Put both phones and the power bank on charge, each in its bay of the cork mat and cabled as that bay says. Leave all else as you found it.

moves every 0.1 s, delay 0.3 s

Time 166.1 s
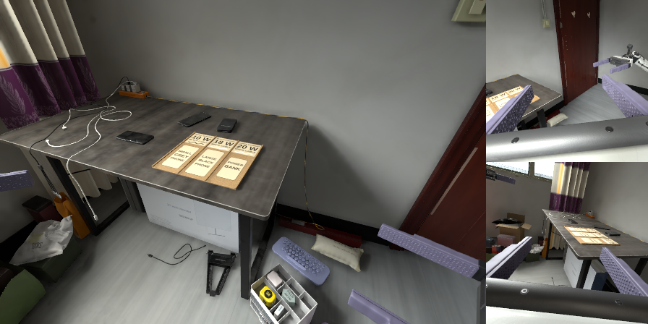C534 R545577299425507566566497575128e581609191 L427550299591507540541494409128e384595219 E505534

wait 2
L503501502499501500500
L507503504497501501500e500500507
L510505506495502501500e500502511
L514507508494503502500e499501515
L518509511493503503500e499500518
L522510512491503504500e499499522
L525511513490503505500e499498525
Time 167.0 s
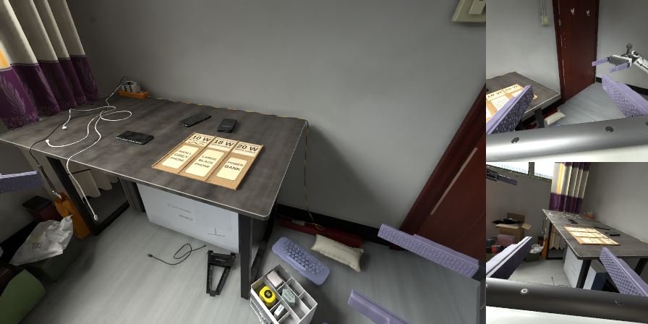C534 R545577299425507566566497575128e581609191 L429551301592510538539490408128e384595222 E505534

L527513514489502507500e499497528
L529514514488501509500e499495530
L529514514488501510500e499492531
L528515514488499511500e499489532
L526516515489497513500e498487532
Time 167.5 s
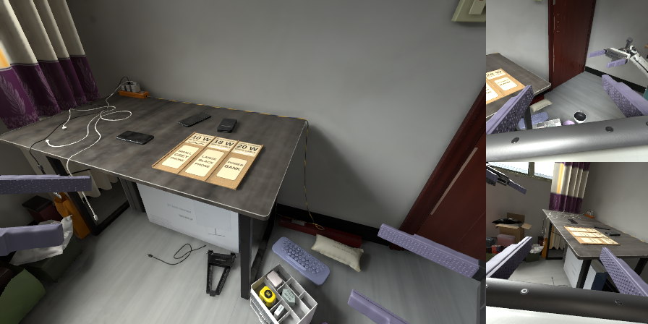C534 R545577299425507566566497575128e581609191 L442557308593524530535477409128e383594235 E505534

L524516515490495514500e498485531
L520515515491493514500e499482530
L516515516493491515500e499480528
L511514516495489515500
L506512517496488514500
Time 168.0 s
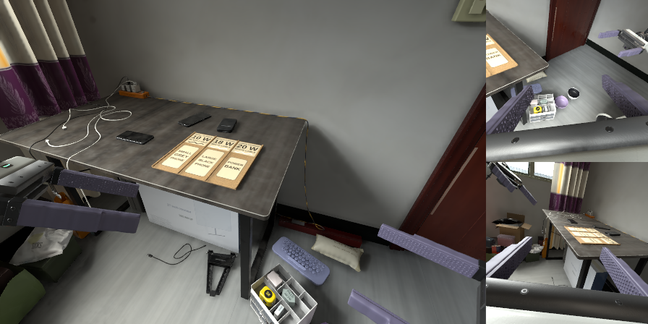C534 R545577299425507566566497575128e581609191 L457566316583550524544466417128e382588253 E505534

L502510518497487514500e497476522
L498508518499486513500e496474518
L495506517501485512500e496476514
L492504517503485510500e498478512
L490501516503486508500e497479509
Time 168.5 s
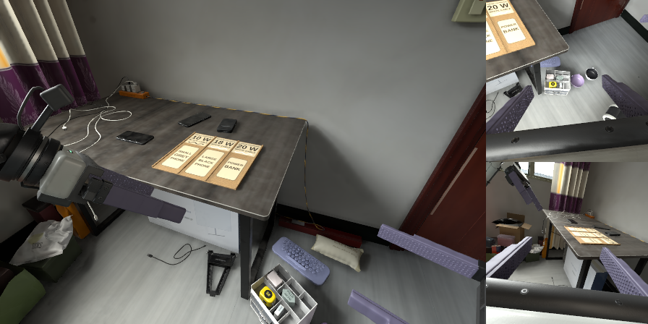C534 R545577299425507566566497575128e581609191 L463573325560573533568474432128e382576267 E505534

L490499515504487507500e496480507
L490498513504489506500e497482506
L490498511504490505500e498486504
L491498509503492504500e498488503
L493498507503494502500e498491501
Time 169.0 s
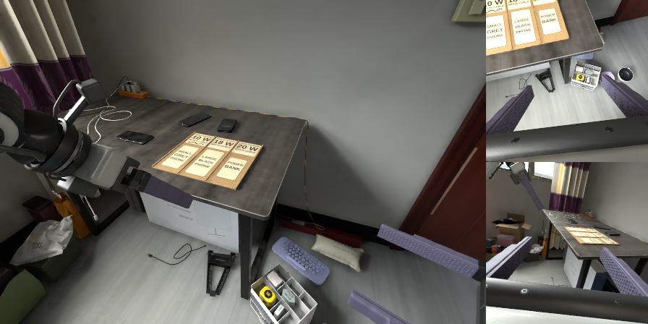C534 R545577299425507566566497575128e581609191 L458575334534580549588491453128e380563273 E505534

L495498505502496501500e500494501
L497498502501498501500e500497501
L499499501e501498501
hold
hold
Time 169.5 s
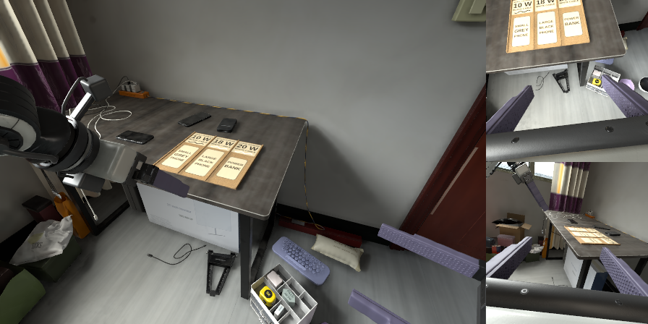C534 R545577299425507566566497575128e581609191 L454574339522579557594499466128e379557275 E505534

R500500501499500500489
R501500507497501498500
R502500515494502494463
R504500525489504490500
R506500534485505488466
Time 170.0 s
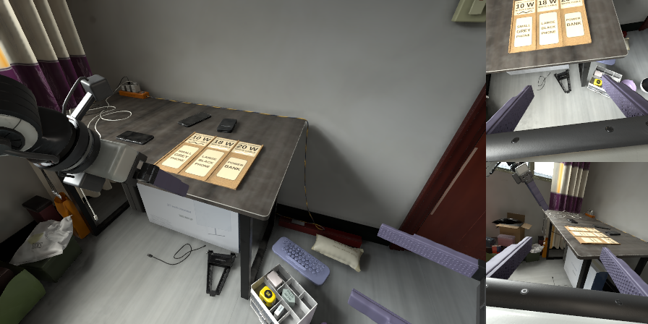C534 R545577300425508566566498575126e581609191 L454574339521579558594500466128e379557275 E505534

R508499539483506486500
R509499540483507485470e555460570
R509499536484507486500e549448563
R509499532486507487500e534450556
R509499530486506488500e513461557
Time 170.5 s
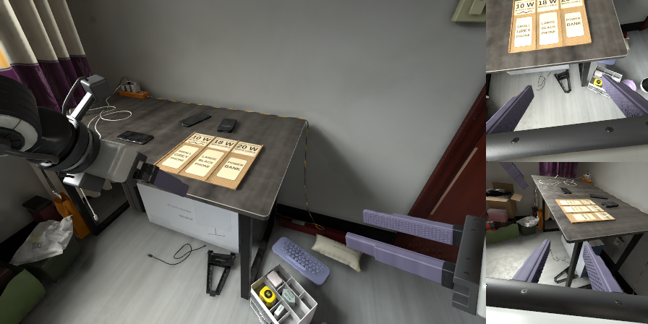C534 R548577316435540565571501570051e605602214 L454574339521579558594500466128e379557275 E505534

R509499531485506488500e497470560
R508498530486505488500e487474558
R506498523489504490500
R503498515493503493500
R502498507
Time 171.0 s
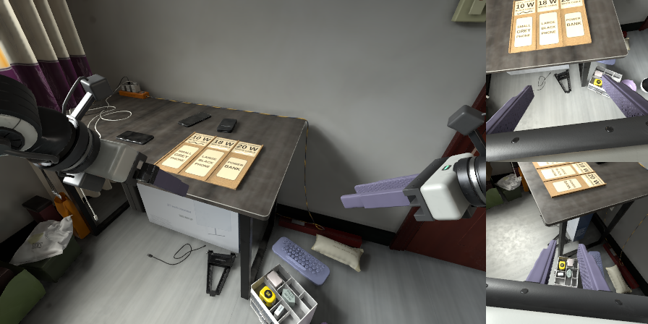C534 R553577334456571556580502561039e618579247 L454573339521579558594500466128e379557275 E505534

hold
R500500500500500500500
hold
hold
E500503
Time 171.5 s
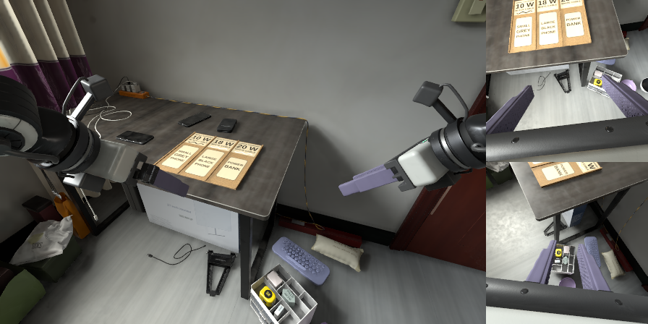C534 R554576340464579550582500558039e613572261 L454574339521579558594500466128e379557275 E505534

E501516
E501533
E502541
E501532
hold
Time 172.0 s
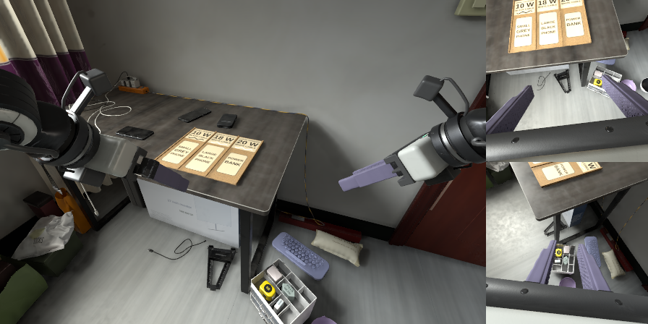C536 R554575340464579550582500558039e613571261 L454573339521579558594500466128e379557275 E505536

hold
hold
hold
hold
hold
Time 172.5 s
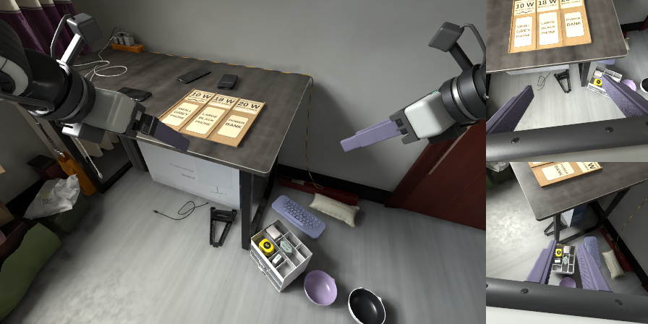C544 R555573341465579550582500557039e614569262 L454570341521579558594500465128e379554277 E505544

hold
B500500505
B500500514
B500500525
R499500500 L499500500 B500500535
B500500544
R499499500 B500500552
R499499501 L499500500500499500500 B500500559
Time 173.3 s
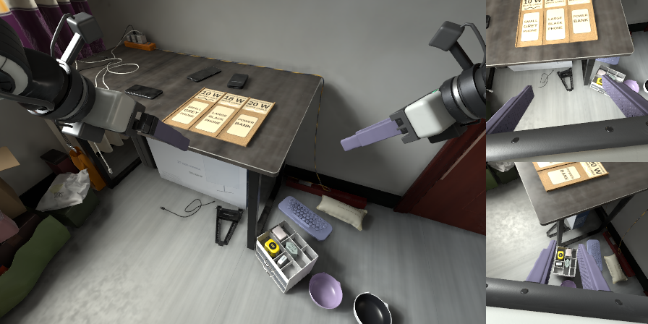C544 R555572341464579550582500557039e614569261 L454570341521579558594500465128e380554279 E505544

B500500566
B500500571
B500500575
L500500499 B500500577
R499500500 B500500579
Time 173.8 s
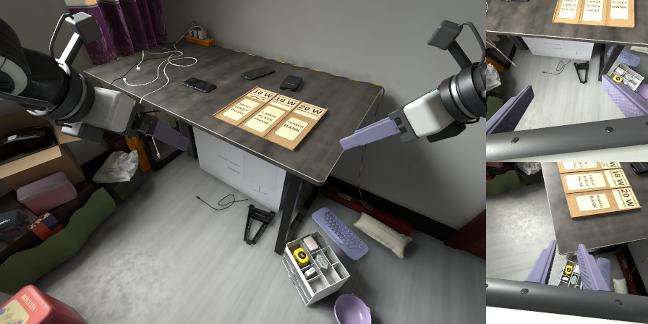C544 R555572341464579550582500557039e615568260 L454570341521579558594500466128e381554281 E505544

B500500579
B500500577
B500500574
B500500570
B500500565
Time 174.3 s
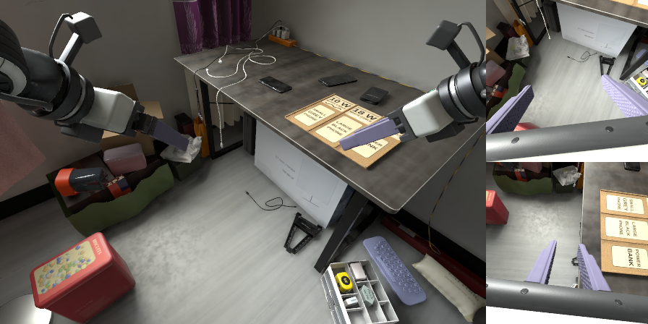C544 R554572341464579550582500557039e615568259 L454570341521579558594500466128e381554281 E505544

R501500499 B500500558
B500500550
B500500542
L501500501 B500500533
R501500500 B500500524
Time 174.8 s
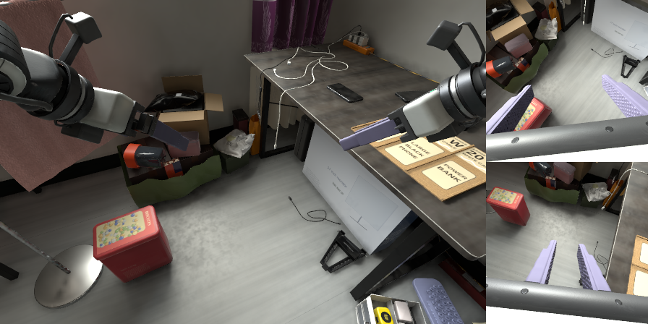C544 R555572341465579550582500557039e614568261 L454570341521579558594500466128e380554279 E505544

B500500513
R501500500 L501500500500501500500
R501500500
hold
hold
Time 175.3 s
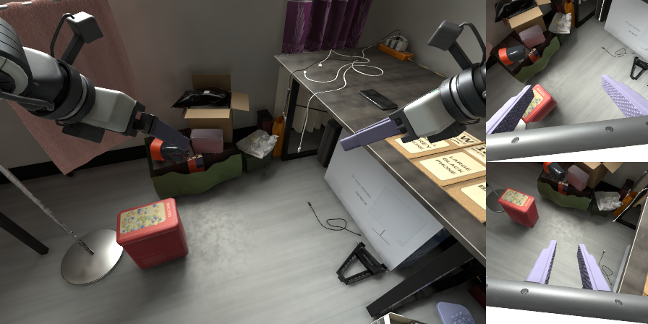C544 R555572341465579550582500557039e614568263 L454570341521579558594500466128e379554278 E505544

hold
B502500500
B507500500
B513500500
B519500500
B524500500
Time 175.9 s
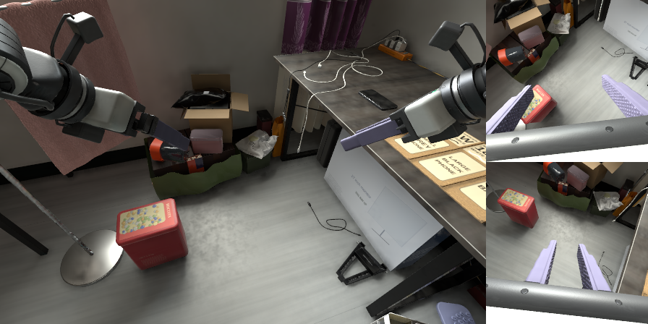C544 R555572341465579550582500557039e614569262 L454570341521579558594500465128e379554277 E505544

B530500500
B535500500
B540500500
B544500500
B549500500
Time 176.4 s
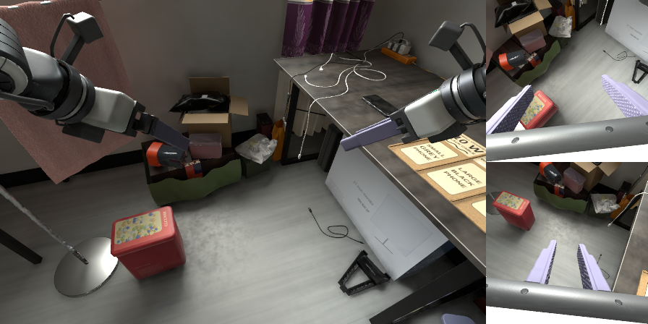C544 R555572341465579550582500557039e613569261 L454570341521579558594500465128e379554276 E505544

B553500500
B557500500
B560500500
B563500500
B566500500
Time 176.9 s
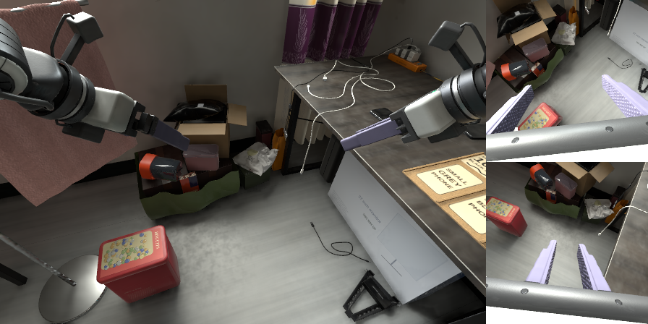C544 R555572341465579550582500557039e613568259 L454570341521579558594500465128e379554274 E505544

B568500500
B570500500
B572500500
B572500500
B572500500
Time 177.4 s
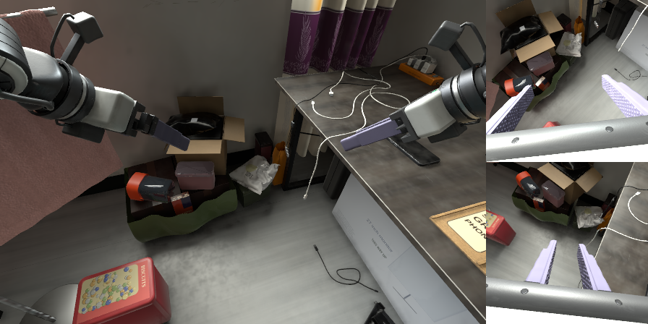C544 R555572341465579550582500557039e613568259 L454570341521579558594500465128e379554273 E505544

B573500500
B573500500
B571500500
B570500500
B568500500
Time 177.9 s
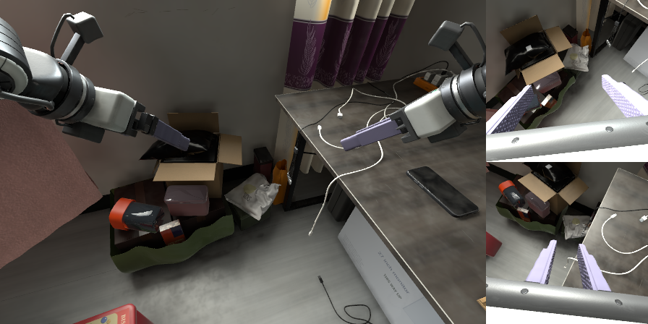C544 R555572341465579550582500557039e613568258 L454570341521579558594500465128e379554273 E505544

B566500500
B563500500
B560500500
B556500500
B553500500
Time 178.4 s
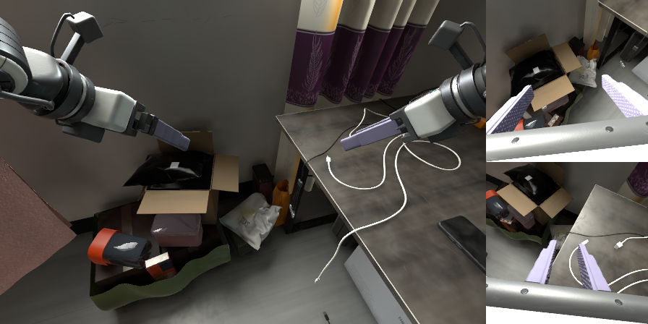C544 R555572341465579550582500557039e613568259 L454570341521579558594500465128e379554274 E505544

B549500500
B544500500
B539500500
B534500500
B529500500
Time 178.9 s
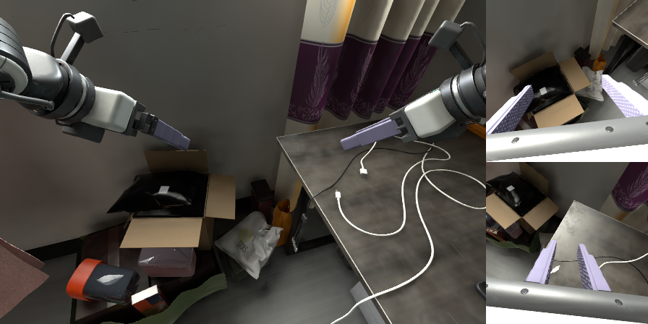C544 R555572341464579550582500557039e613568260 L454570341521579558594500465128e379554275 E505544

B524500500
B518500500
B513500500
B507500500
hold
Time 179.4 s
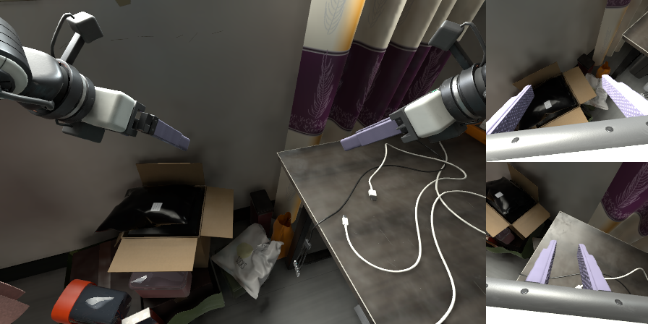C544 R555572341464579550582500557039e613568261 L454570341521579558594500465128e379554276 E505544

B500500498
B500500496
B501500494
B502500493
B502500491
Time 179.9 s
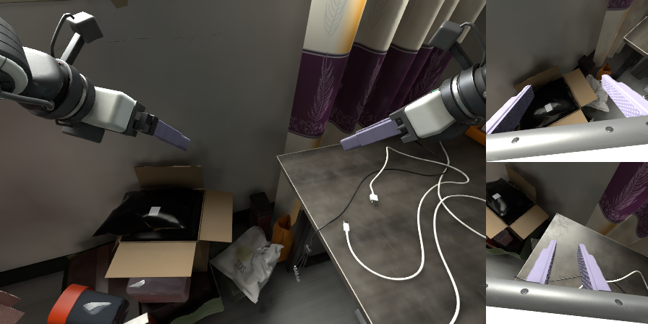C544 R555572341465579550582500557039e613568263 L454570341521579558594500465128e379554277 E505544

B502500490
B503500488
B503500487
B503500485
B503500484
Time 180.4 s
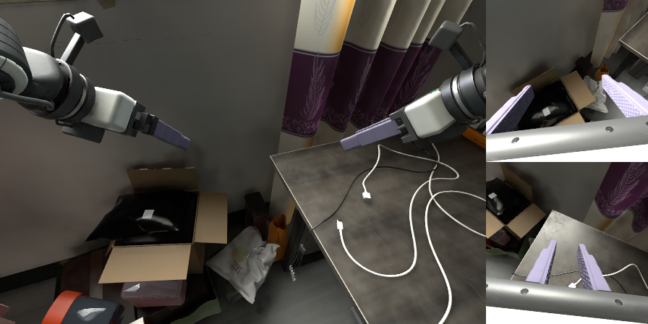C544 R555572341465579550582500557039e613568263 L454570341521579558594500465128e379554277 E505544

B503500484
B503500484
B503500483
B504500483
B504500483
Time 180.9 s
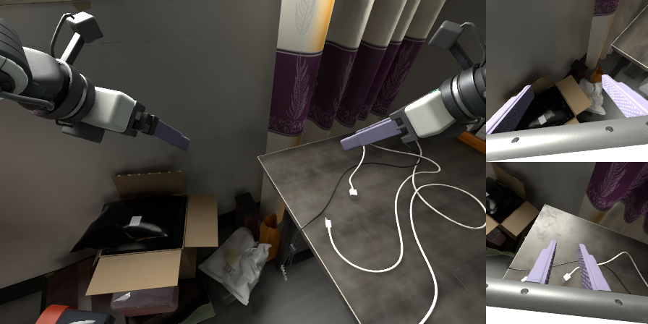C544 R555572341464579550582500557039e613568263 L454570341521579558594500465128e379554276 E505544

B503500483
B503500484
B503500485
B503500486
B502500487
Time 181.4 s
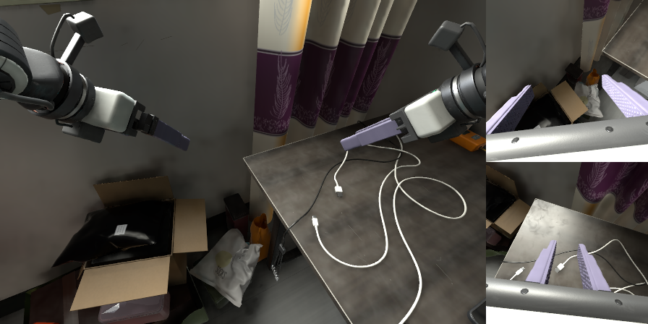C544 R555572341464579550582500557039e613568263 L454570341521579558594500465128e379554277 E505544

B502500488
B502500490
B502500492
B501500493
B501500495
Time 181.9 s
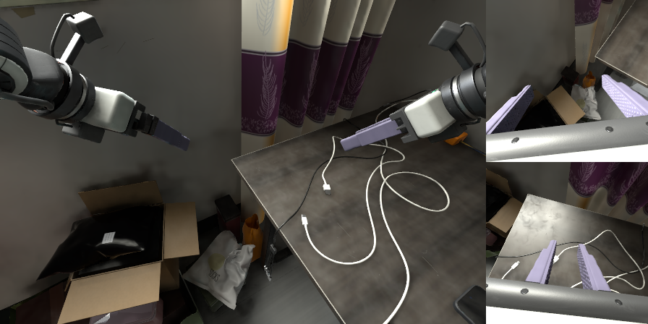C544 R555572341464579550582500557039e613568263 L454570341521579558594500465128e379554277 E505544

B501500497
hold
hold
B500500499
B500500498
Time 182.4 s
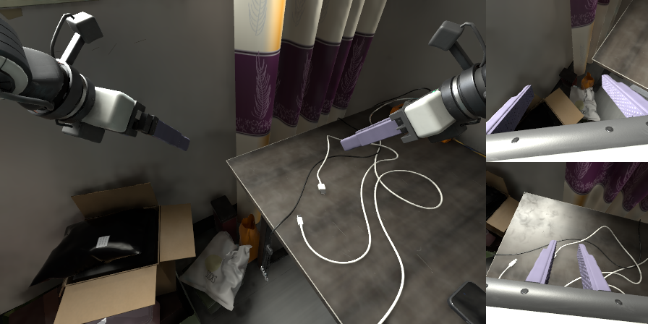C544 R555572341464579550582500557039e614568262 L454570341521579558594500465128e379554277 E505544

B500500498
B501500497
B501500497
B501500496
B501500496
B501500495
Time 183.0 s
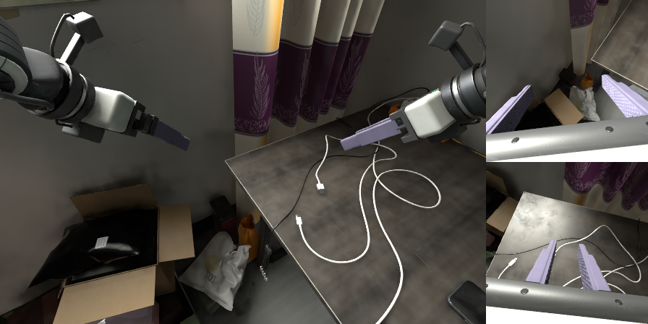C544 R555572341465579550582500557039e614568263 L454570341521579558594500465128e379554277 E505544

B501500495
B501500494
B501500494
B501500493
B501500493
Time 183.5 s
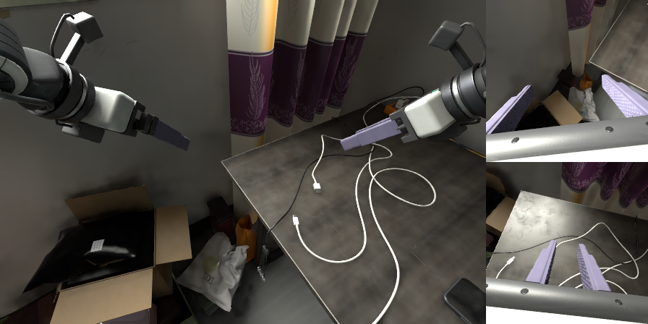C544 R555572341464579550582500557039e614568262 L454570341521579558594500465128e379554277 E505544

B501500493
B502500493
B502500492
B502500491
B501500491
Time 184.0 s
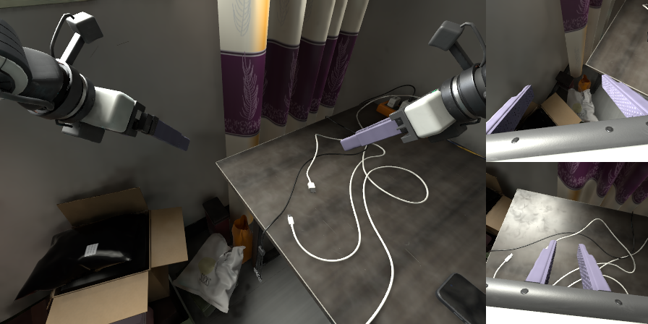C544 R555572341464579550582500557039e614568262 L454570341521579558594500465128e379554277 E505544

B502500492
B502500492
B502500491
B501500491
B501499491
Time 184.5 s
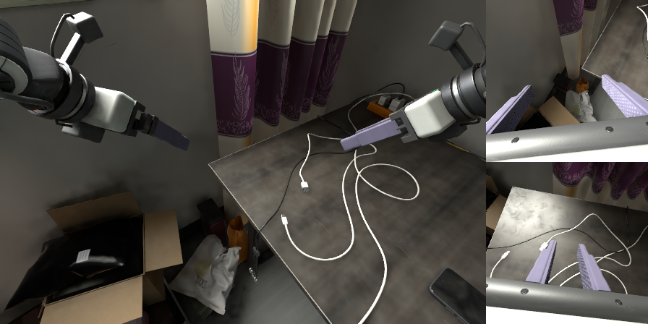C544 R555572341464579550582500557039e614568263 L454570341521579558594500465128e379554277 E505544

B502499491
B502500491
B502501492
B502500492
B502500492
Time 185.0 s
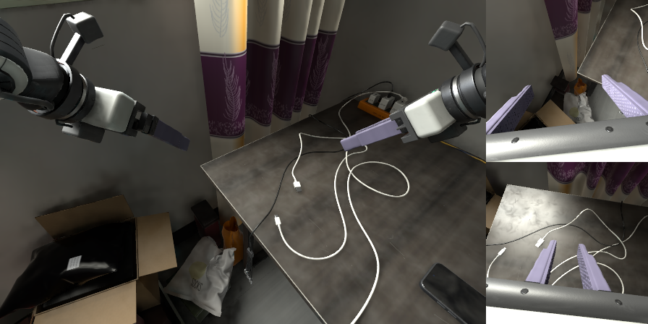C544 R555572341464579550582500557039e614568263 L454570341521579558594500465128e379554277 E505544

B501500492
B501500492
B501500492
B502500493
B502500494
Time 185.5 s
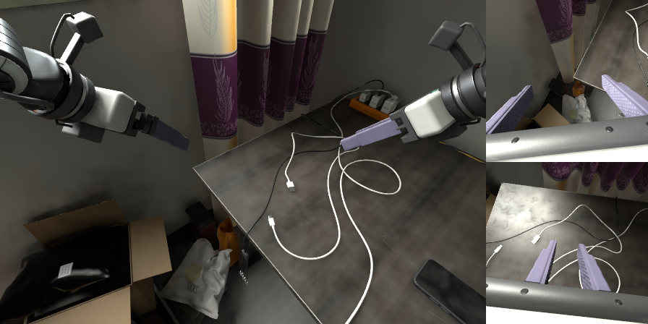C544 R555572341464579550582500557039e614568262 L454570341521579558594500465128e379554277 E505544

B501500494
B501500494
B501500494
B501500495
B501500496
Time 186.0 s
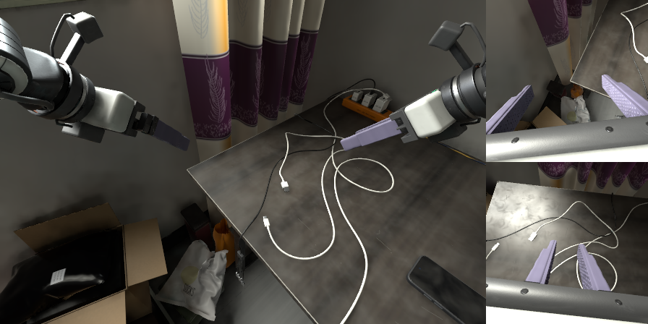C544 R555572341464579550582500557039e614568262 L454570341521579558594500465128e379554277 E505544

B501500496
B501500497
B500500497
hold
B500500499
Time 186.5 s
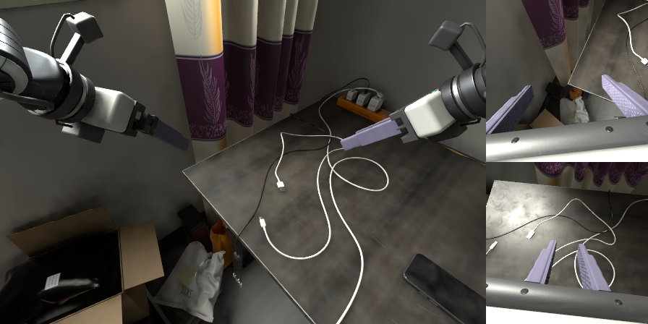C544 R555572341464579550582500557039e614568262 L454570341521579558594500465128e379554277 E505544

hold
B500500499
hold
B501500498
B501500497
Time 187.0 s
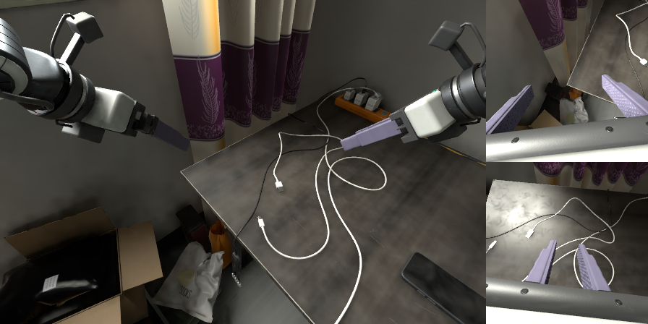C544 R555572341464579550582500557039e614568262 L454570341521579558594500465128e379554277 E505544

B501500495
B501500494
B501500493
B502500492
B502500491
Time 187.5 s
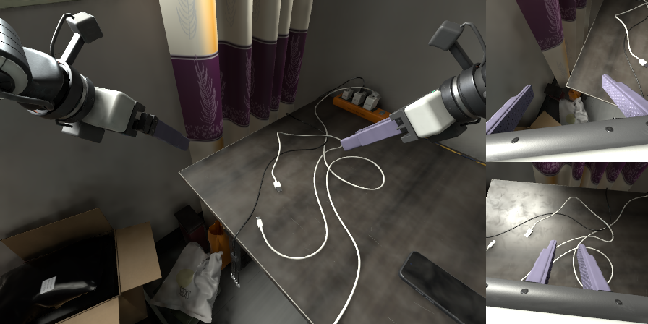C544 R555572341465579550582500557039e614568262 L454570341521579558594500465128e379554277 E505544

B502500490
B502500489
B502500488
B503500487
B503500486
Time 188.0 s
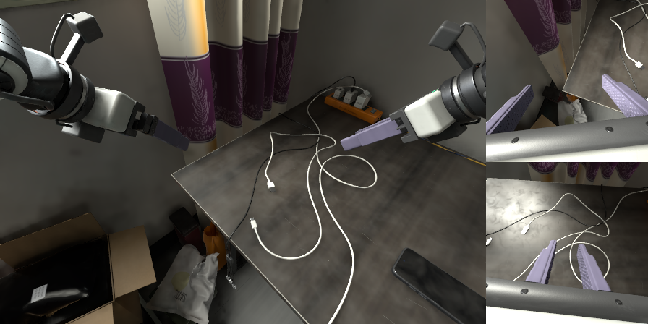C544 R555572341464579550582500557039e614568262 L454570341521579558594500465128e379554277 E505544

B503500485
B503500484
B503500484
B503500484
B503500483
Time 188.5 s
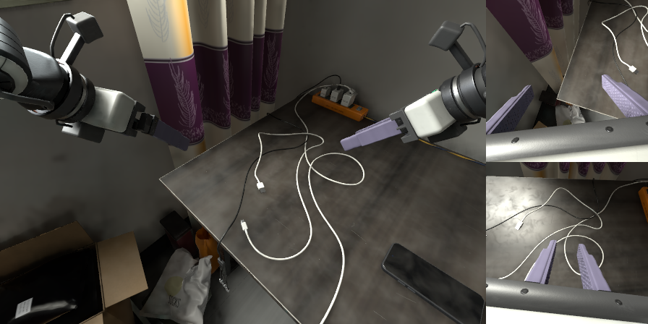C544 R555572341464579550582500557039e614568262 L454570341521579558594500465128e379554277 E505544

B504500483
B504500483
B503500482
B503500482
B504500483
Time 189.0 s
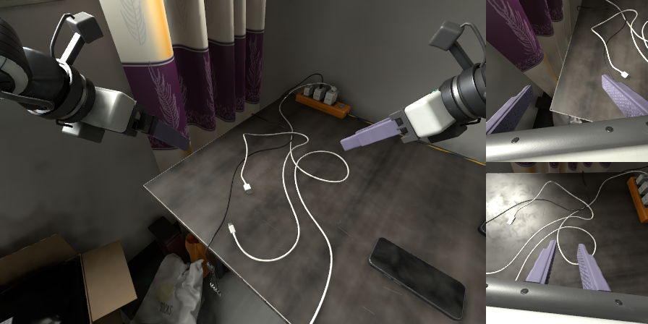C544 R555572341464579550582500557039e614568262 L454570341521579558594500465128e379554277 E505544

B504500483
B503500483
B503499483
B503499484
B503500484
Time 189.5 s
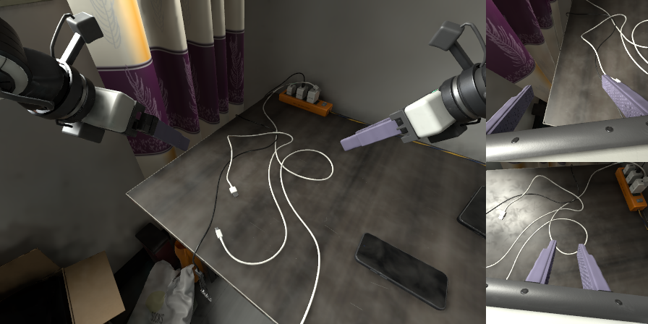C544 R555572341464579550582500557039e614568262 L454570341521579558594500465128e379554277 E505544

B503501485
B503500485
B503500486
B503500487
B502500488
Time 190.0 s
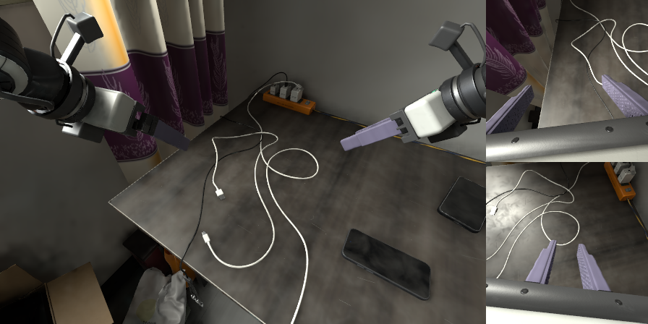C544 R555572341464579550582500557039e614568262 L454570341521579558594500465128e379554277 E505544

B502500489
B502500490
B502500492
B501500493
B501500494
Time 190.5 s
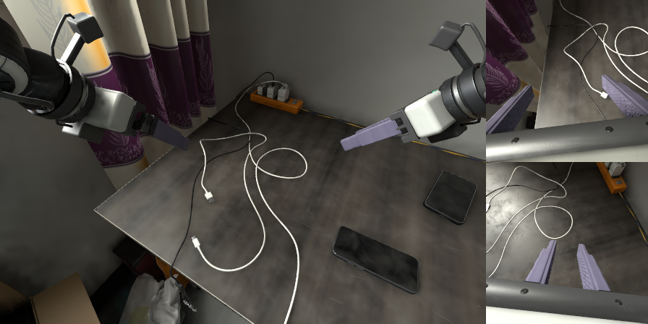C544 R555572341464579550582500557039e613568262 L454570341521579558594500465128e379554277 E505544

B501500494
B501500496
B501500497
hold
B500500498
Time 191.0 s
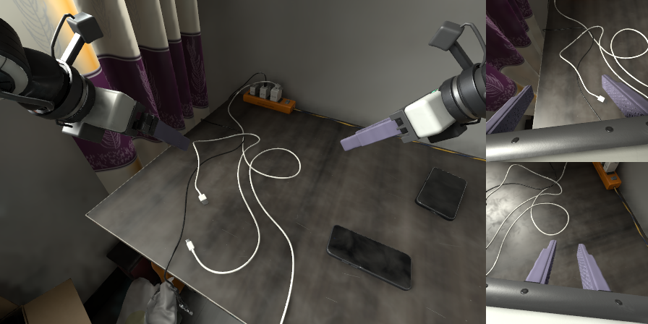C544 R555572341464579550582500557039e614568262 L454570341521579558594500465128e379554277 E505544

B501500495
B502500491
B502500489
B502500491
hold
